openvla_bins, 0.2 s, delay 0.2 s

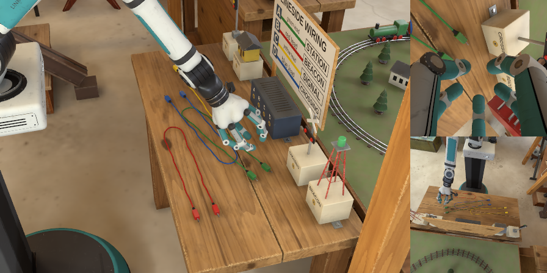R 126 6 1319, 59 67 46, 36 29 -89, 43, tips 0 -30 147, 29 -9 147, 18 24 147, -17 24 147, -29 -9 147. Base. Camera 997, 0 -76 -65

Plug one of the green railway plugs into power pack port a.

131 132 132 142 165 149 71 128 128 128 128 128 128 128 128 128 128 128 128 128 128 128 128 128 128
